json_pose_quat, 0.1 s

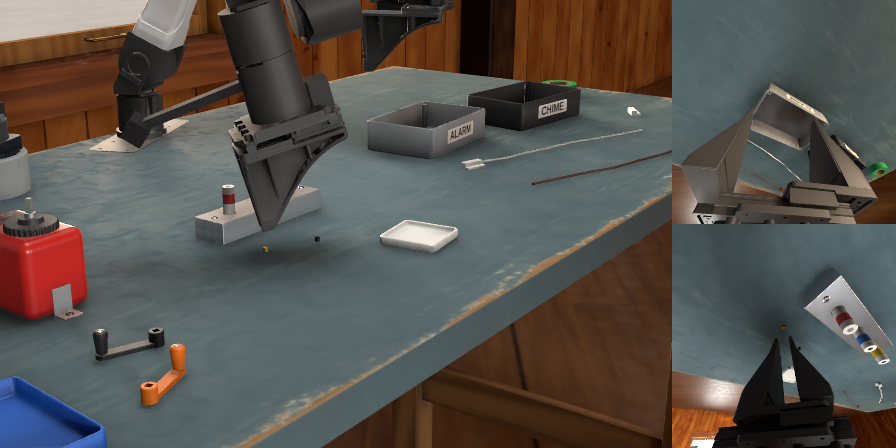R 383 -132 836, 23 11 -97, -46 89 -1, 14. L 398 297 920, -1 4 -100, -1 100 4, 75. Camera 680 -1021 1136, -24 92 -31, 97 24 -1
{"right": {"position": [0.383, -0.132, 0.836], "rotation": [0.127, -0.233, 0.964, 0.028], "gripper": 0.014}, "left": {"position": [0.398, 0.297, 0.920], "rotation": [0.007, 0.005, -1.000, -0.021], "gripper": 0.075}}

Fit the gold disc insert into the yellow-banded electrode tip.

{"right": {"position": [0.383, -0.133, 0.827], "rotation": [0.127, -0.234, 0.963, 0.028]}, "left": {"position": [0.399, 0.297, 0.920]}}
